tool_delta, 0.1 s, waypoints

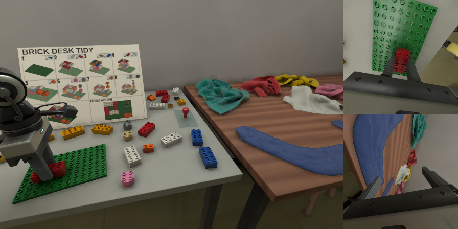R 441 202 285, 0 42 91, -44 -81 38, 110. L -300 304 262, 0 100 0, 38 0 -93, 30. Base. Head 0 30. Camera 336, 0 50 87, 100 0 0

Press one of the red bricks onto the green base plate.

R500500500500500500500 L500500513500500499471 B500500500 E495498
